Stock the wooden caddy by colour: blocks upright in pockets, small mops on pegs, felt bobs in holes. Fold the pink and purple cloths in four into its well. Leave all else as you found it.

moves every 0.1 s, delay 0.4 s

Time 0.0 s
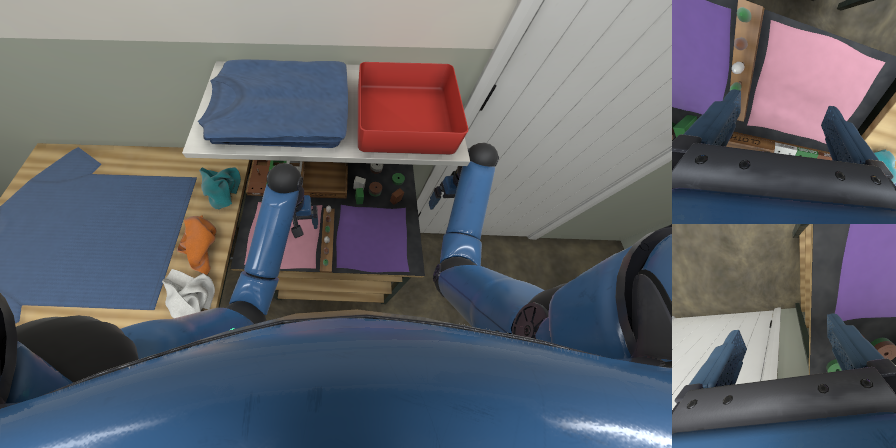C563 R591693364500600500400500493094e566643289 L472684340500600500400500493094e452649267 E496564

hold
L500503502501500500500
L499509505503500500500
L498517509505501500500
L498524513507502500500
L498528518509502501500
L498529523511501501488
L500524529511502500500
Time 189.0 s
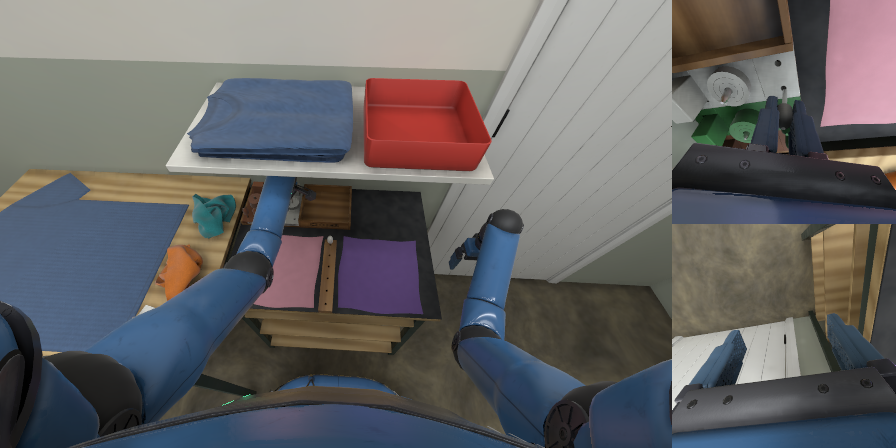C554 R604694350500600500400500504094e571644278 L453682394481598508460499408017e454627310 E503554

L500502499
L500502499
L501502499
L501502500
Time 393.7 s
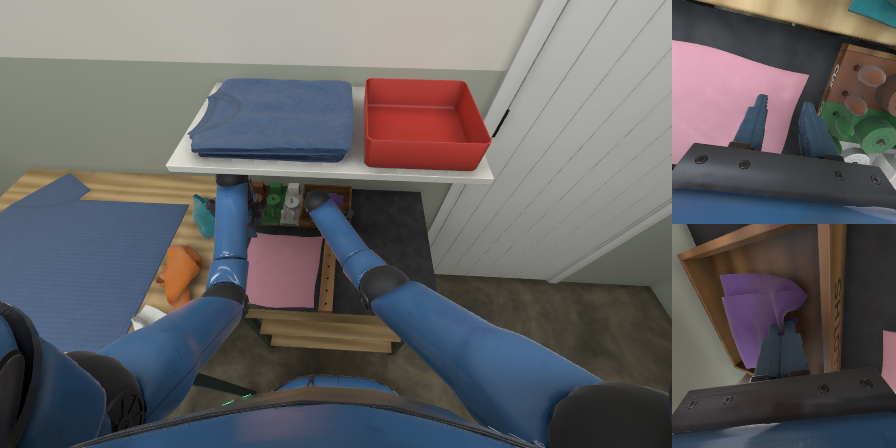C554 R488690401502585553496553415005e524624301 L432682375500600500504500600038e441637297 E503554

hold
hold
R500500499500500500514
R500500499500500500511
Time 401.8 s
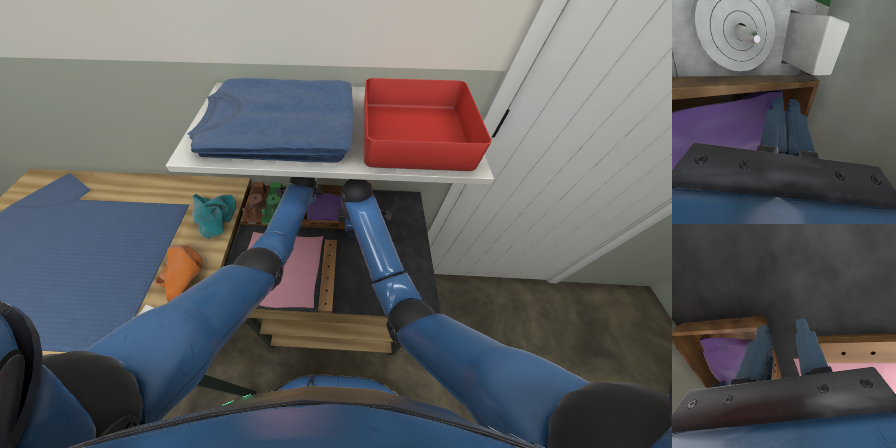C554 R512679375501598520496520402030e538638289 L476689423502581558503442581005e460624312 E503554

L500502500
L500503500
L500503500
L500503500
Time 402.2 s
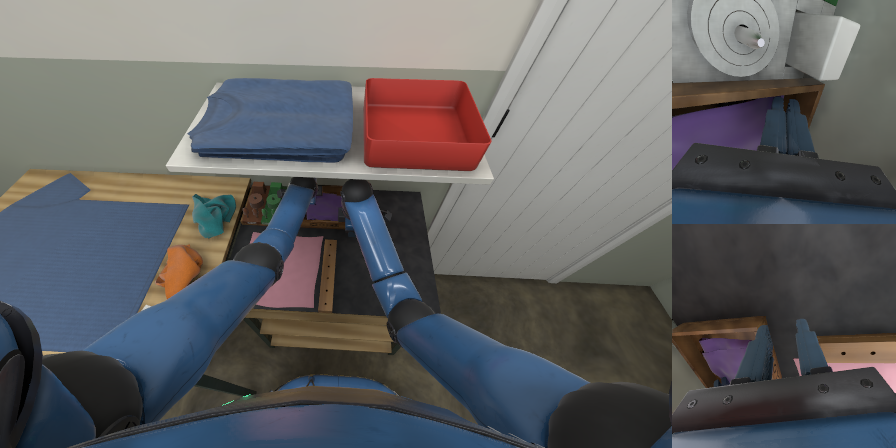C554 R512679375501598520496520402030e538638289 L476691423502581558503441581005e460623313 E503554

hold
hold
L500500499
L500497498
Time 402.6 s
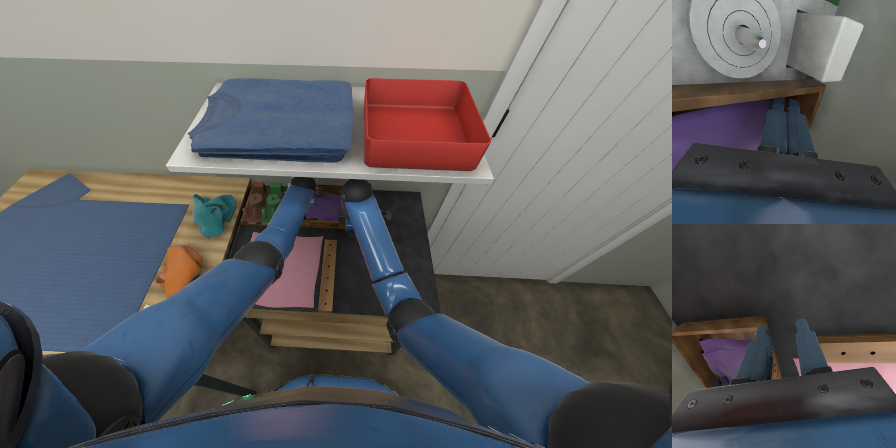C554 R513679375501598520495520402030e538637289 L478691425503581559504441581005e460622315 E503554

L501493498
L502490498
L504489498
L507489498
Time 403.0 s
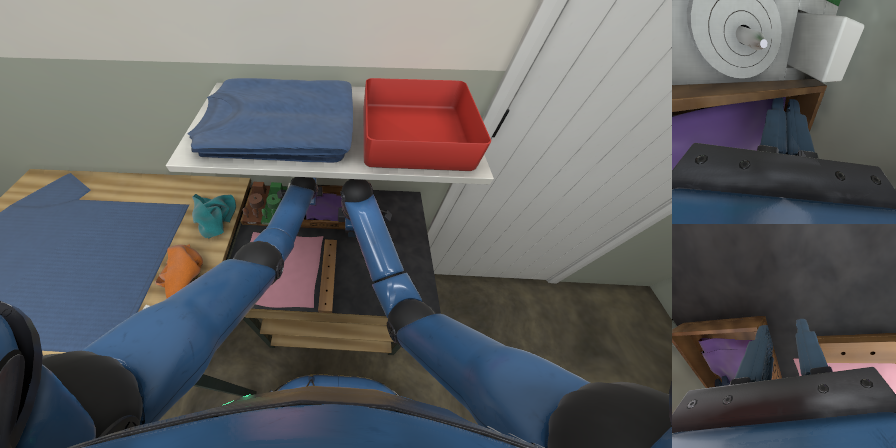C554 R512679375501598520496520402030e538638289 L476691424502581559503441581005e460622314 E503554

L508491498
L509493498
L510495498
L511496499
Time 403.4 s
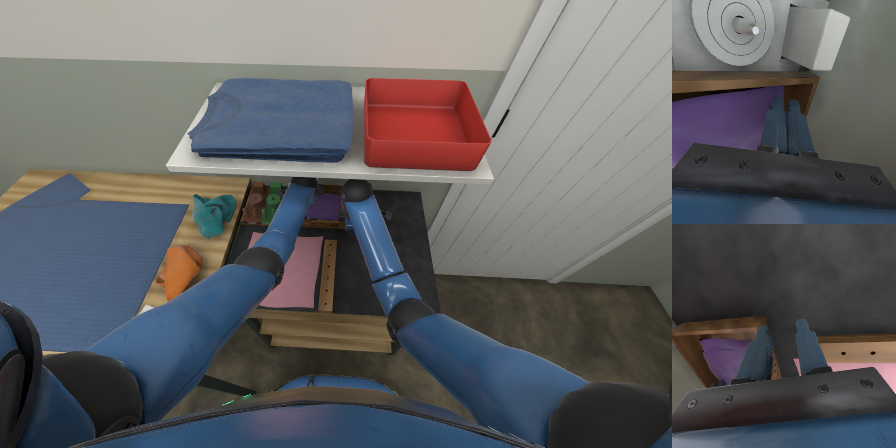C554 R512679375501598520496520402030e538638289 L477688423502581558503442581005e460624312 E503554

L511498499
L511499499
L512499500
L512499500
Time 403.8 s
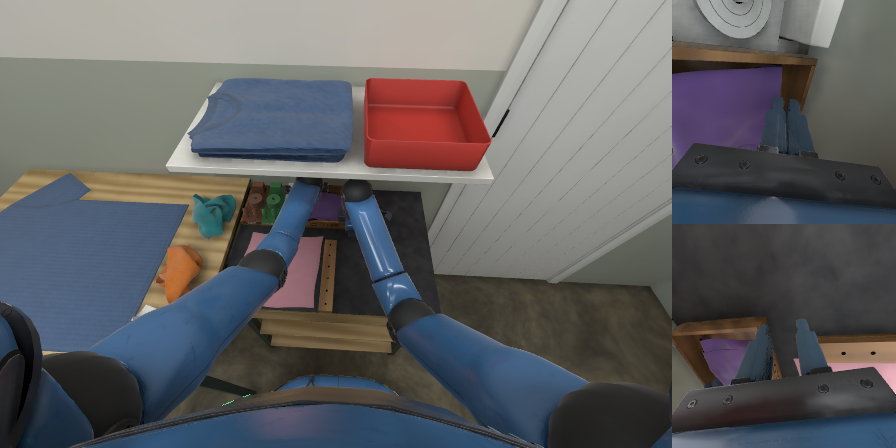C554 R512679375501598520496520402030e538638289 L482685422502581558503442581005e462625310 E503554

L509500500
L506500500
hold
hold
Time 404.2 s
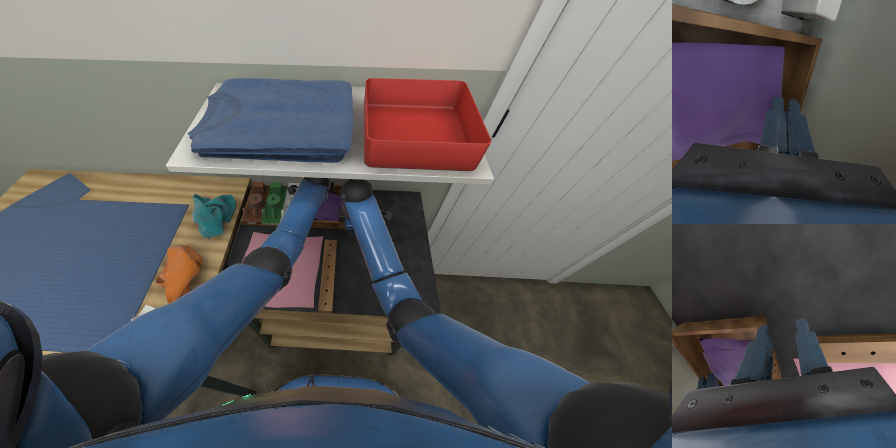C554 R512679375501598520496520402030e538638289 L487684422502581558503442581005e464624311 E503554

hold
L501502500
L502505500
L502506500
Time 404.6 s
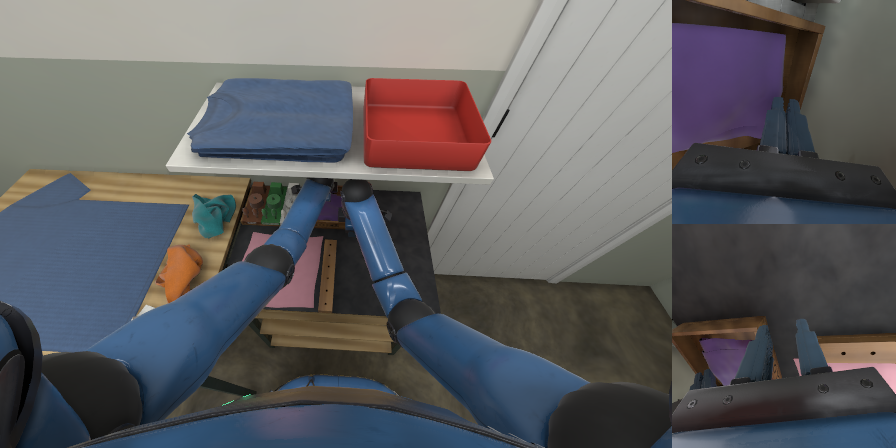C554 R512679375501598520496520402030e538638289 L489685422502581558503442581005e466623312 E503554

L502507501
L502507501
L501508501
L500507501
L500505501
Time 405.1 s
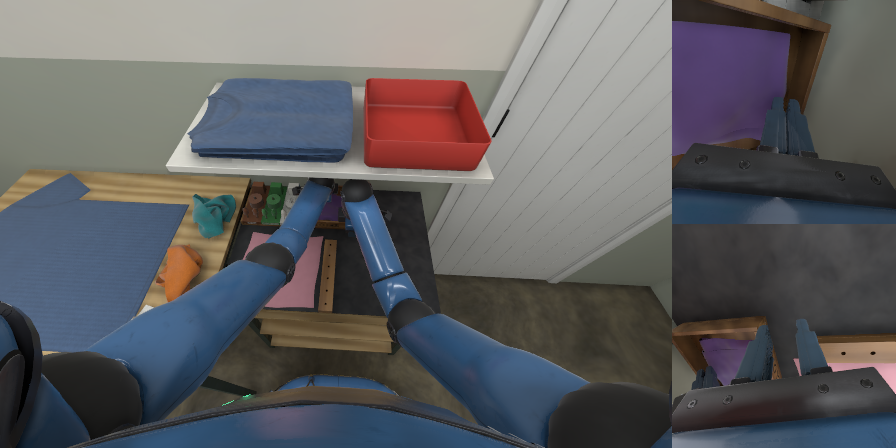C554 R512679375501598520496520402030e538638289 L489687422502581558503442581005e466622313 E503554

L500504501
L500503500
L500501500
L500502500
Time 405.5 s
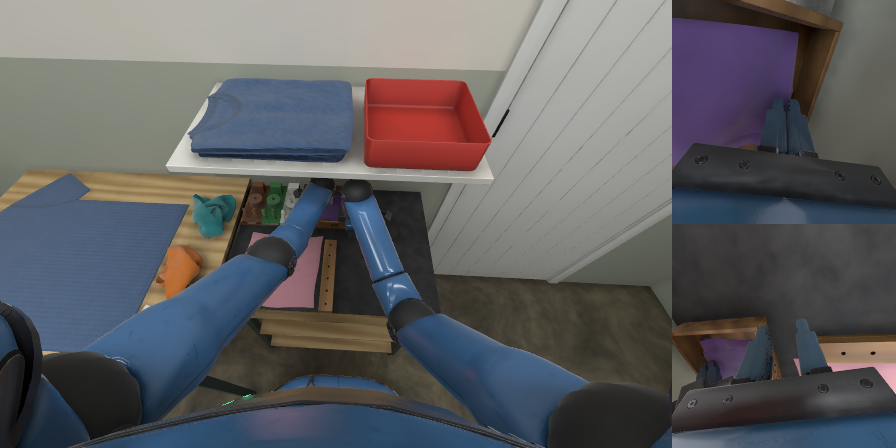C554 R512679375501598520496520402030e538638289 L490690423502581558503442581005e467619315 E503554

L500502501
L500502500
hold
hold
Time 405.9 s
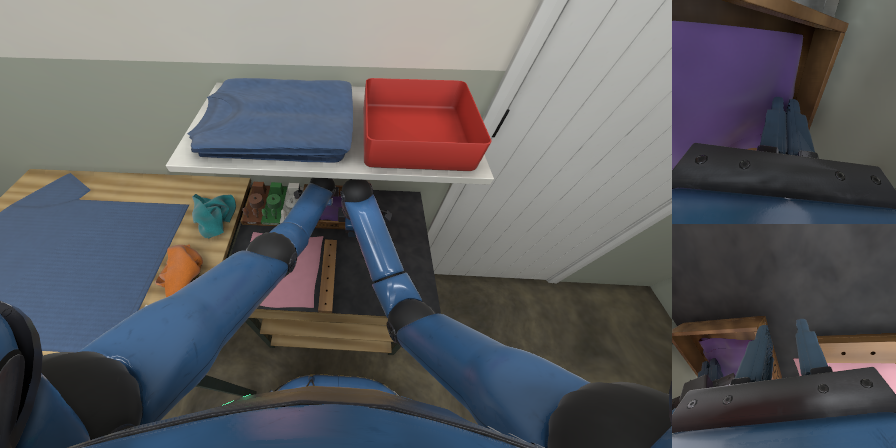C554 R512679375501598520496520402030e538638289 L490691423502581558503442581005e467617316 E503554

L500499499
L500496498
L500494497
L500492498
